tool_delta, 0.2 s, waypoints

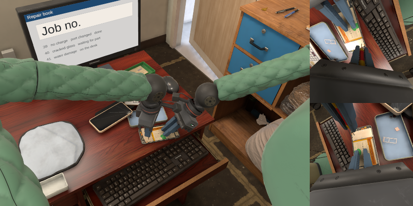R 73 803 648, -65 74 -18, -27 0 96, 13. L 8 768 617, -3 100 0, -28 0 -96, 13. Base. Camera 824, 3 71 70, 100 -4 0

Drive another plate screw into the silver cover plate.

R496500505500499500501 L499500504501500554487 B500500500
